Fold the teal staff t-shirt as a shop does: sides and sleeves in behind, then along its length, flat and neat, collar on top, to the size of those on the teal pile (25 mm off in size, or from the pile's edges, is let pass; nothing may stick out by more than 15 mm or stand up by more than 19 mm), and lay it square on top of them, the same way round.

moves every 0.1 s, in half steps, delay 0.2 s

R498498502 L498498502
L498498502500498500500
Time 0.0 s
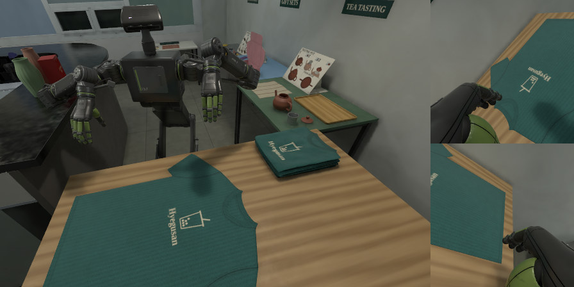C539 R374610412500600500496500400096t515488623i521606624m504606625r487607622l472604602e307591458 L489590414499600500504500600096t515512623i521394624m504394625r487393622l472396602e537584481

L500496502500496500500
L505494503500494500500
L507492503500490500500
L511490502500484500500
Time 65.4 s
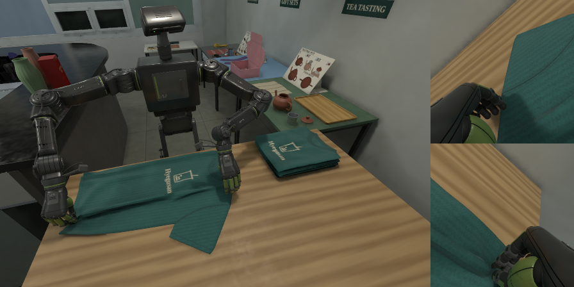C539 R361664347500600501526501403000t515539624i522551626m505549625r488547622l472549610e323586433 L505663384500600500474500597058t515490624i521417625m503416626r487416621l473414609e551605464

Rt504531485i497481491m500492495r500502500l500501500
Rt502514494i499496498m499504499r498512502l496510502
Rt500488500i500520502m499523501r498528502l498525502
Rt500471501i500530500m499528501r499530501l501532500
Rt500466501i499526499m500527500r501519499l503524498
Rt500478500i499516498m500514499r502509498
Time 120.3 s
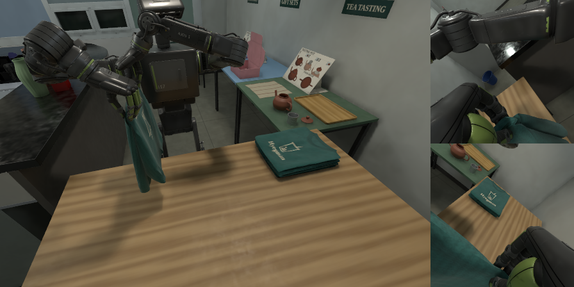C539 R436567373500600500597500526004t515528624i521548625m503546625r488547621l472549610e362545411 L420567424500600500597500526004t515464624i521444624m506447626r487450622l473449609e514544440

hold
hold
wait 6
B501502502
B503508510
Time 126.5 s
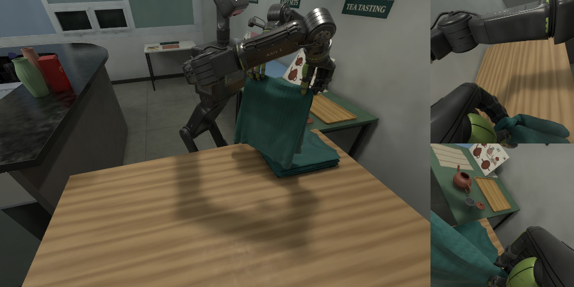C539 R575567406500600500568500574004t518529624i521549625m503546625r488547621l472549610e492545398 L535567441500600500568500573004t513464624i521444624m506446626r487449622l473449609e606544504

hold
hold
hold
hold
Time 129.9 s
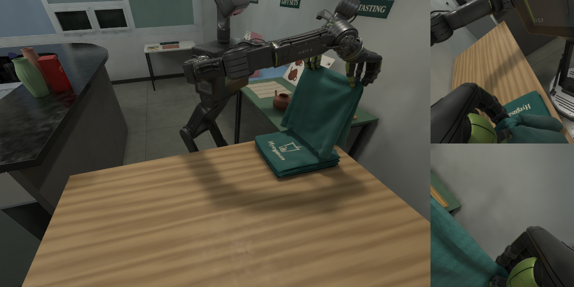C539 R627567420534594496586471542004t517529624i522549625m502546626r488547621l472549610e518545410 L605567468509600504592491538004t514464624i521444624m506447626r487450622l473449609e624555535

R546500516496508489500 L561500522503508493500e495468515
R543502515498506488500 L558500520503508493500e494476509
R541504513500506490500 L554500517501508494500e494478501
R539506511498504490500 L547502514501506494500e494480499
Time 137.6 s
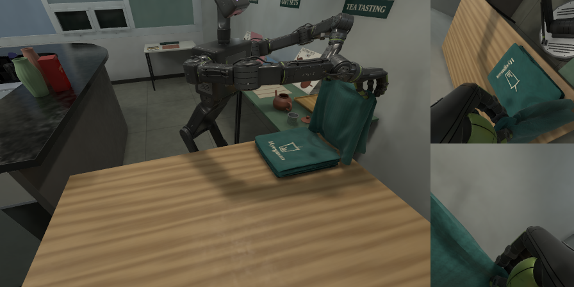C539 R642580423555584495580450532004t516530624i522550625m502547626r488547621l472549610e520555409 L627584474541588478588468535003t515464624i521444624m506446626r487449622l473449609e624553561

R455514490e465504476 L458516491503498493500
R455518490504500501500e463510476 L457518489503498495500
R455522490504500501500e466512478 L457522489503498495500
R455526490504500501500e466510480 L457524489505498495500
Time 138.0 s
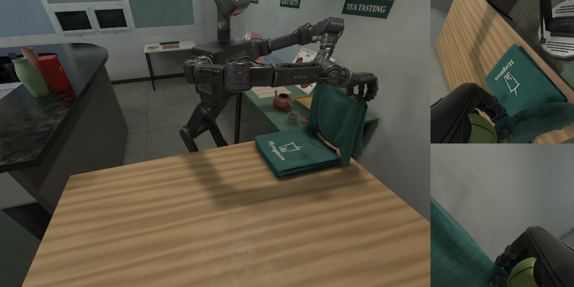C539 R633584421554584497581449531004t516530624i522550625m502547626r488547621l472549610e512554404 L619588472545587480586464536003t515464624i521444624m506446626r487449622l473449609e625553558

R455528490504500501500e464512480 L458524491506498497500
R455526490504498501500e464518480 L458526491506498497500
R455528490504498499500e466518482 L458528491505498495500
R455530490504500499500e467516484 L457528489505498495500
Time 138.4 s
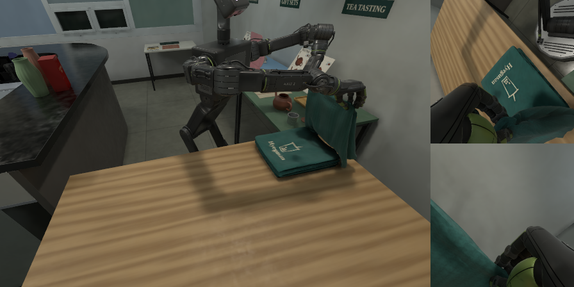C539 R624590419553585500581449529004t516530624i522550625m502547626r488547621l472549610e503556399 L611593470548586484584460535003t515464624i521444624m506446626r487449622l473449609e625552554

R458530491504500501500 L457528489506498497500
R458530491504500501500 L458528491506498497500
R458530491504500501500 L460530491506500497500
R458534491 L460532493506500497500e496498464
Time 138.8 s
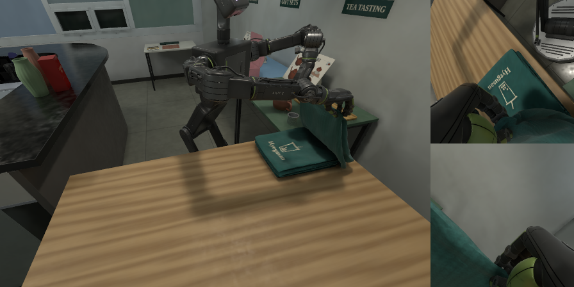C539 R615597416553585503581449528004t516530624i522550625m502547626r488547621l472549610e495559396 L602600467551586489583456535003t515464624i521444624m506446626r487449622l473449609e625552546

R460534491504500499500 L460534493508498497500e495498460
R460536493 L460532493508498499500e495502458
R462534493504500497500 L462534491508500499500e494506456
R462536493 L464536492508500499500e492508457
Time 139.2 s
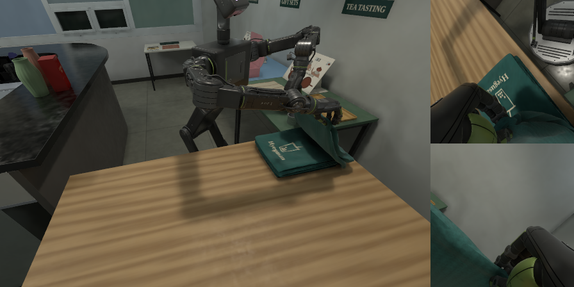C539 R606605414553585506581448526004t516530624i522550625m502547626r488547621l472549610e487564393 L593608465553585494581452533003t515464624i521444624m506447626r487449622l473449609e623552538

R462536493504500499500 L464536492508498497500
R462536495 L464534492506498499500
R462534493504500499500 L464532494506500499500
R464534494 L466532494508500499500
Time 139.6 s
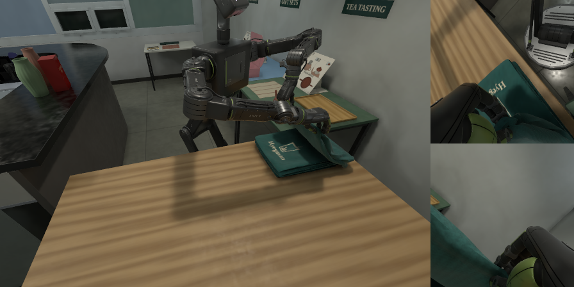C539 R598613412554584508581446525004t516530624i522550625m502547626r488547621l472549610e479573392 L586616463554584499580449530003t515463624i521444624m506447626r487450622l473449609e621554528

R466534494504500499500 L466534494508500497500
R466532494504500497500 L466534494506500497500
R466532494504500497500 L468530493506500499500
R467532496504500499500 L469530495506498499500
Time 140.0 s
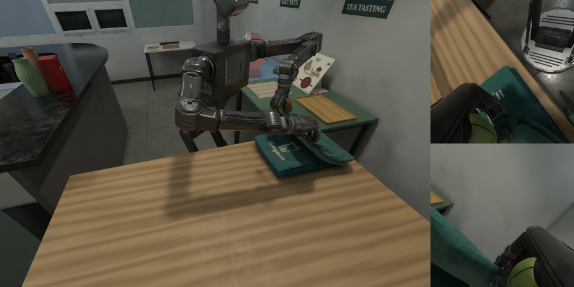C539 R591622410554583510580445523004t516530624i522550625m502547626r488547621l472549610e471584393 L578624461555583504580446527003t515463624i521444624m506447626r487450622l473449609e618557518

R469530495504500499500 L469530495506498499500
R471530495504500499500 L471530495506500499500
R473530495504500499500 L473528497506500499500
R473528495 L475526496504500499500e483510471
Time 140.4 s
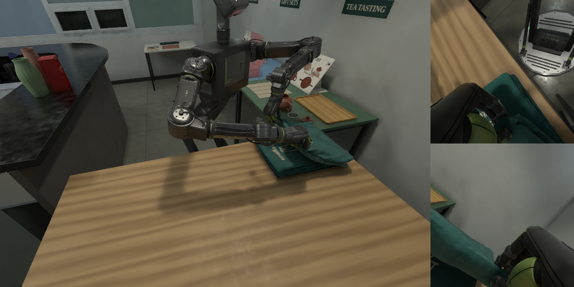C539 R584629408555582513580443522004t516530624i522550625m502547626r488547621l472549610e463592395 L571631459556583509579444525003t515463624i521444624m506447626r487450622l473449609e614560510

R473526497 L475526496504500499500
R475526498 L475524498504500499500
R477526498502498500500 L477524498
R479522498 L479522498502500502500
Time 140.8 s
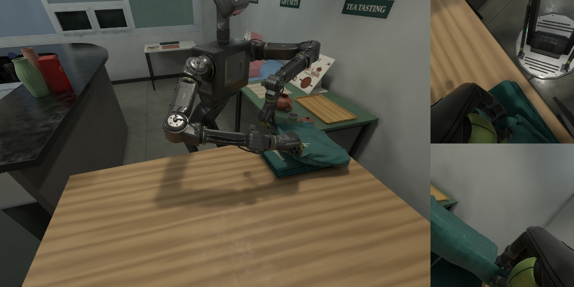C539 R578636407556582514579443521004t516530624i522550625m502547626r488547621l472549610e458598398 L566637458557582512578442523003t515463624i521444624m506447626r487450622l473449609e610563504

R480522500500500500500 L482520499502500502500
R481520497e487508506 L482518499502500502500
R482518499 L484516499502500502500
R484516499 L486514500
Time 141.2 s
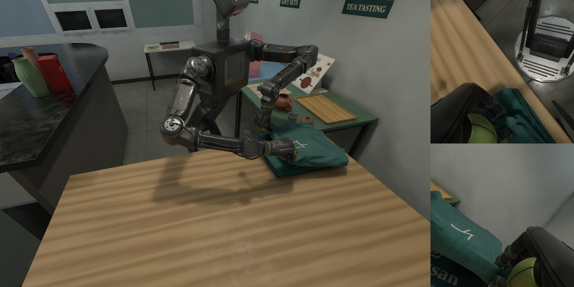C539 R573641406556582515579443521004t516530624i522550625m502547626r488547621l472549610e454602400 L561643457556582513579442521003t515463624i521444624m506447626r487450622l473449609e608567500

R492508499 L492508501
hold
hold
L499498504
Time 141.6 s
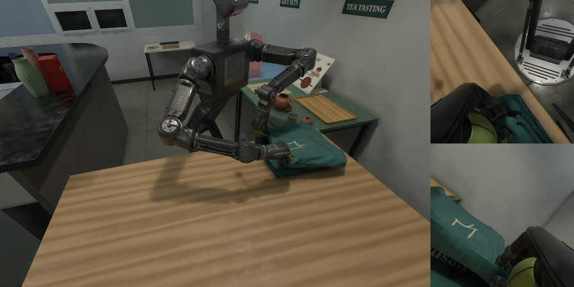C539 R571644405556582515579442521004t516530624i522550625m502547626r488547621l472549610e453603401 L559645456556582514579443521003t515463624i521444624m506447626r487450622l473449609e606569498

L499498504502500500500
hold
hold
hold
hold
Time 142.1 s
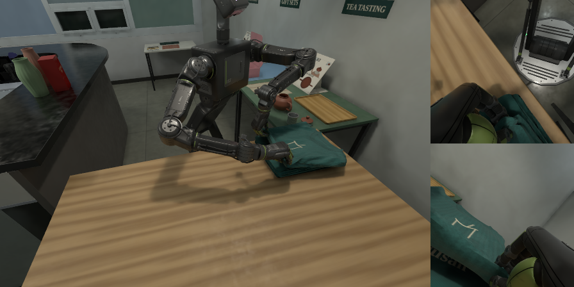C539 R571644405556582515579443521004t516530624i522550625m502547626r488547621l472549610e453603401 L559645457556582515579442520003t515463624i521444624m506447626r487450622l473449609e606569498

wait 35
R496500503 L496500503
R492504501 L494504501
R488508500 L488508500
R486512499 L486512500
R486512499 L484514499
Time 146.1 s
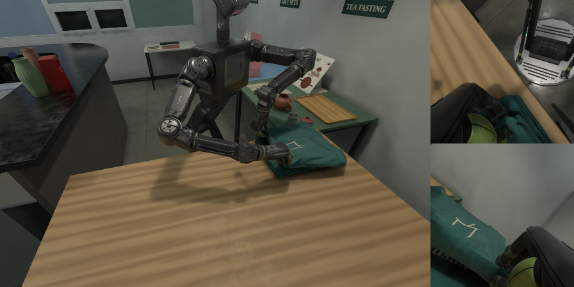C539 R569646405556582515579443521004t516530624i522550625m502547626r488547621l472549610e452604402 L557647456556582515579442520003t515463624i521444624m506447626r487450622l473449609e605570497

R486512499 L486512499
R488510500 L488508502
R492504499 L492506503
R494502501
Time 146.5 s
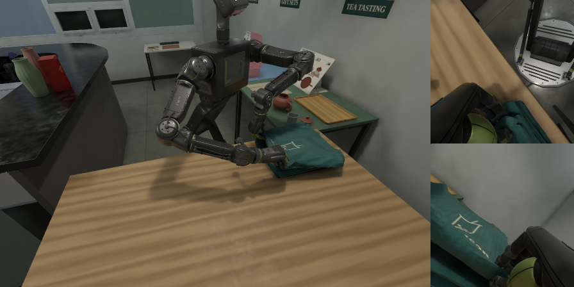C539 R567648404556582515579442521004t516530624i522550625m502547626r488547621l472549610e450605404 L554649456556582515579442520003t515463624i521444624m506447626r487450622l473449609e603572495

L498500502
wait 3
Rt502532487i497480490m503491494 L500496502498500500500t504469486l500499500
R498496502t501522493i498492496m502500498r499505501l498508502 L500494502t502482493i500504498m498502497r499492501l498492502
R498494500t499499499i500515501m501519501r498522502l497520502 L498492502t500508500i500486501m498483500r499479502l497480502
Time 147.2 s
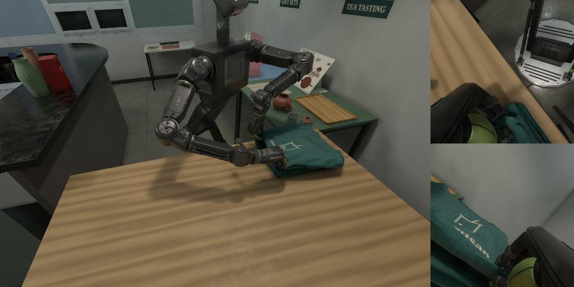C539 R566649404556582515579442521004t516530624i522550626m502547626r488547621l472549610e449606404 L554650456556582515579442520003t515463624i521444624m506447626r487450622l473449609e603572495

R498492500t499480501i500531500m500531500r499535501l500533500 L496492503t500527501i500476501m498470500r500469500l499472501
R498490500498500502500t499475501m501530499r500526500 L496492503500500502500t500531501i500476501m499475499r501478499l500478499
R496488503499500504500t499480500i500520498r502513498 L496490503499500504500t500522500i500483500m500484499l501487499
R497488505499500504500t500493499i500508499m501509499r501507498l502507498 L496490503499500504500t500507499i500493500r501494499l502492498
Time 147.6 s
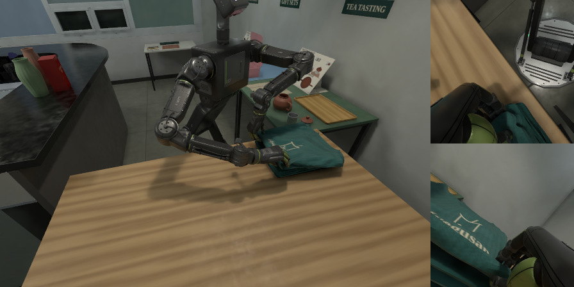C539 R565648404556582514579443521036t515521625i521572627m503571626r486574623l470576612e449604403 L553649455555582514579443521038t515478625i521426625m504425626r486425623l470425612e603571495

R494490503499500504500l501504499 L496492501499500504500t500501500i500498500m500498500
R492490501499500506500t500501500m500501500 L494492499497500507500t500499500l501497499
R492488499497500509500r500501500 L490490500497500509500
R488490500497500509500 L486490500497500509500
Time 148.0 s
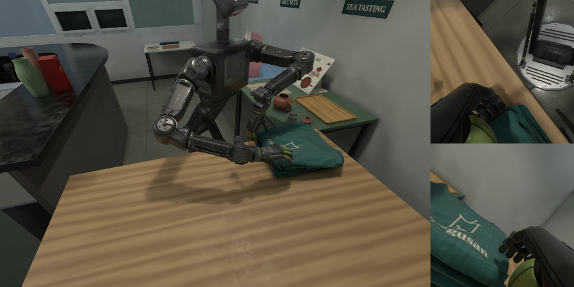C539 R564646404552584514581446521061t515508624i521585625m504585625r487584621l472587609e448600402 L552647455552584514581446521061t515491624i521415625m504415625r488416622l472414609e604571496

R481490497497500509500 L482490499497500509500m500501500
R477490498498500511500 L479490498498500511500e497498496
R477486498496500513500e492464491 L477488496496500513500
R475482498497498515500e494460491 L475484496495500515500
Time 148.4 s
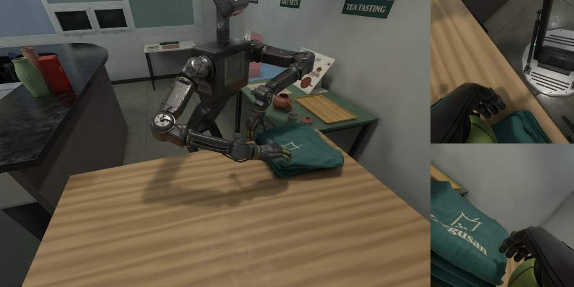C539 R561645403547588512585452522060t515509624i521585625m504585625r487585621l472587609e446595400 L549646454546588512585452522060t515491624i521415625m504415625r488415622l472413609e605572496

R477476496495498517500 L475480496495500517500
R477474498495500519500 L477476496495500519500
R477464498496500521500 L477468496494500521500
R479456498494500525500 L480458500494500523500
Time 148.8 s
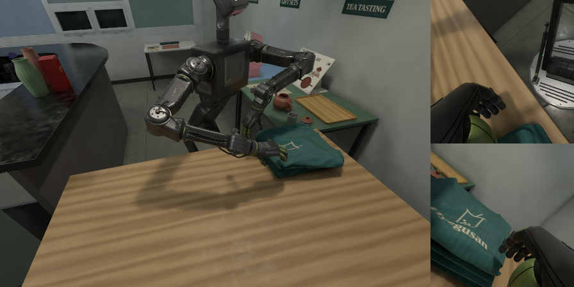C539 R555641401536593509590463524060t515509624i521585625m504584625r487585621l472587609e444586398 L543642453536593509590463523060t515491624i521415625m504416625r488415622l472413609e606573498

R486450499492500526500 L484450501494500525500
R490444502492500526500 L490446500493500528500
R494442503494500525500 L494444501492500526500
R501444504494500525500 L498448502494500523500
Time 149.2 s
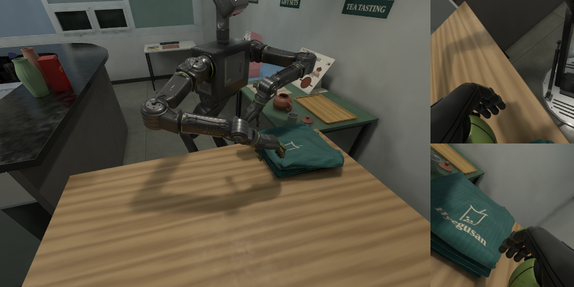C539 R550632400518598504595481525060t515509624i521585625m504584625r487585621l472587609e446579397 L538633451518598505595482525060t515491624i521415625m504416625r488415622l472413609e610575503

R503452504494500523500 L503456504496500521500
R503472504 L503472504496500513500
R501490504
hold
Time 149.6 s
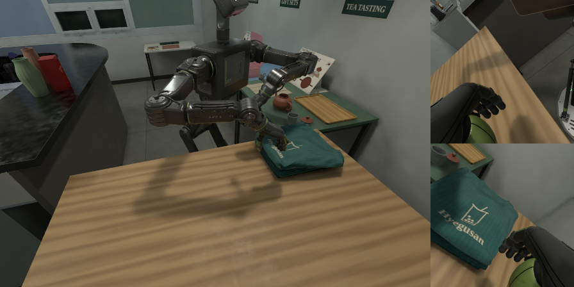C539 R549622400501600500597499525060t515509624i521585625m504584625r487585621l472587609e451576395 L538623451501600500597499525060t515491624i521415625m504416625r488415622l472413609e614577508

R498498502500500500500
hold
hold
hold
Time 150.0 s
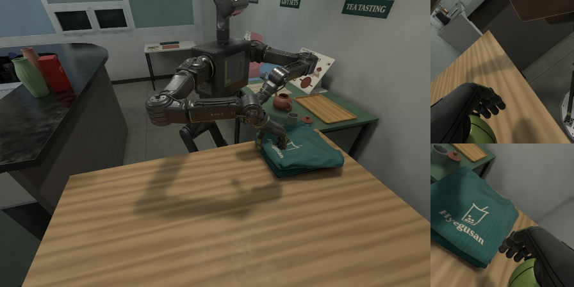C539 R549622400500600500597500525060t515509624i521585625m504584625r487585621l472587609e451576395 L537622451500600500597500525060t515491624i521415625m504416625r488415622l472413609e614577508

R501498504 L501500504
hold
hold
hold
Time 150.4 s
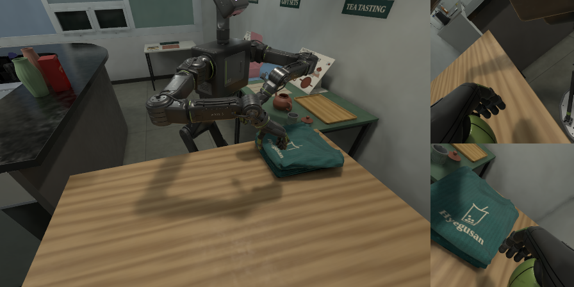C539 R549622400500600500597500525060t515509624i521585625m504584625r487585621l472587609e451576395 L538623451500600500597500525060t515491624i521415625m504416625r488415622l472413609e614577508

R501494504 L508486509500494500500
R501488504500502502500 L517472515500490500500
R501480506500504502500 L524464518500488500500
R501474508500504502500 L526464522500486500500
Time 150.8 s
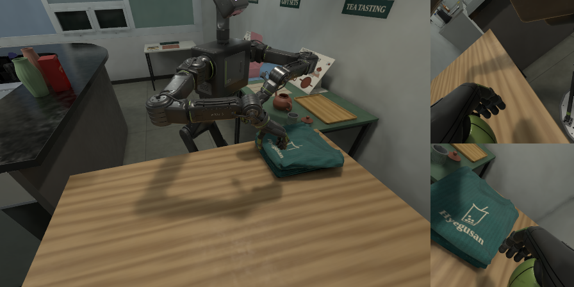C539 R549621400500600500597500525060t515509624i521585625m504584625r487585621l472587609e452576395 L539620452500600500596500529060t515491624i521415625m504416625r488415622l472413609e615575511

R503466508502506502500 L528460521500484500500e520472535
R503462508503506504500e508482497 L532458523500482500500e520468541
R501456508503508504500 L535456524500480500500
R502450510503510504500 L539456526500480500500
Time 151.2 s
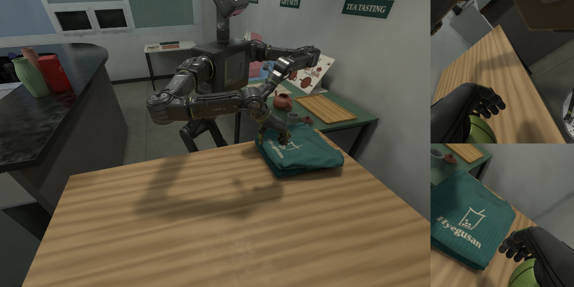C539 R550614401498600502598502521060t515509624i521585625m504584625r487585621l472587609e453573394 L546612457500600500592500540060t515491624i521415625m504416625r488415622l472413609e620569519

R504446511503510504500 L541458527500478500500
R504442511505510503500 L543460527500476500500
R504440511505510505500 L547460526500476500500
R504438511503510506500 L550462528500476500500
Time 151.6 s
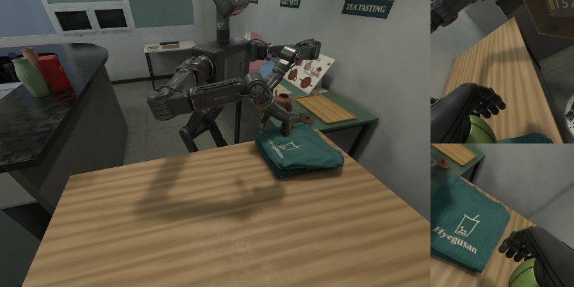C539 R550603403496600505599504513060t515509624i521585625m504584625r487585621l472587609e455569393 L555602462500600500583500555060t515491624i521415625m504416625r488415622l472413609e624564531

R504436513503512506500 L552464529500476500500
R504434513505512505500 L554466529500474500500e505480564
R504434513505512505500e526464499 L556466529500474500500
R504434511505512505500 L556468529502474500500
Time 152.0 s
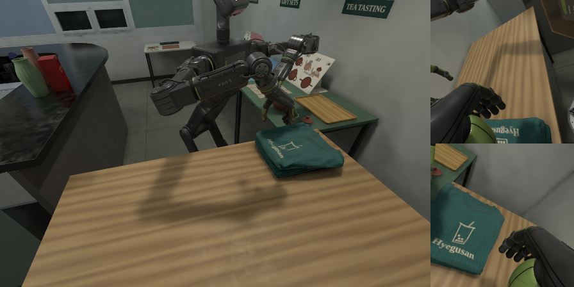C539 R551589405492599508600508505060t515509624i521585625m504584625r487585621l472587609e460564393 L567595467500600499571500570060t515491624i521415625m504416625r488415622l472413609e626560545

R504434511503512506500 L556468529500474500500
R504438509503512506500 L558470526500474500500
R502440510505512503500 L558472526500474500500
R502442510505510503500 L556474527500476500500
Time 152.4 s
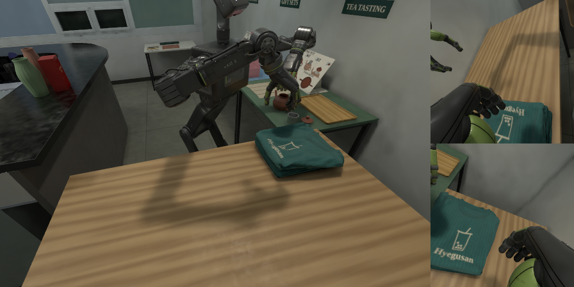C539 R552576407489599512599512496060t515509624i521585625m504584625r487585621l472587609e465557393 L579588473500600500556500583060t515491624i521415625m504416625r488415622l472413609e626559558

R502446510503510504500 L553476525500476500500
R502450510503508504500 L553480523502476498500
R501454508503508504500 L553482523502478498500
R501460508503508504500 L551484521500478500500e490494534
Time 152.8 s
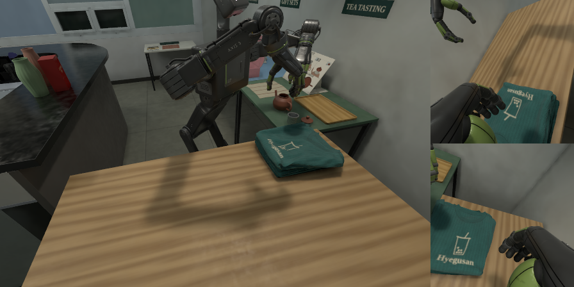C539 R553564409487598516598515488060t515509624i521585625m504584625r487585621l472587609e470551394 L592583478500600500539500592060t515491624i521415625m504416625r488415622l472413609e624559568

R501468506503506504500 L546486518500480500500
R499472504502504502500 L542490517500482500500
R499480504 L537492516500484500500
R498488502500502502500 L531492513500486498500
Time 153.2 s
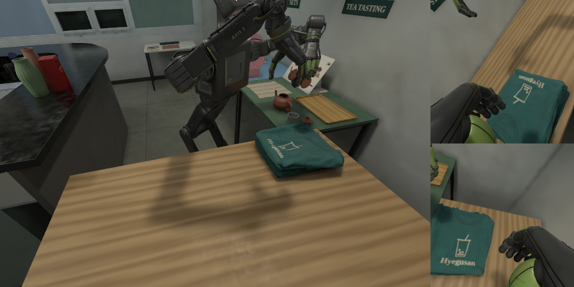C539 R553557410486597518597517484060t515509624i521585625m504584625r487585621l472587609e473547395 L603581483500600500524500597060t515491624i521415625m504416625r488415622l472413609e622558575

R498494502 L516494507500492498500
L505496503
R496498501
hold
